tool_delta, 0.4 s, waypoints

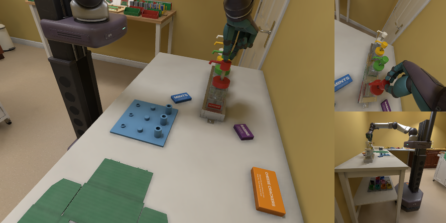R 203 205 543, 0 100 0, 66 0 75, 9, tips 15 34 124, 24 58 126, 7 58 125, -10 40 66, -21 39 59. Base. Camera 1289, 4 63 78, 100 -7 0

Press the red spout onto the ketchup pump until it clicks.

R500500504500500498491t503522492i498489496m499490495r500500497l500500497 B500500500
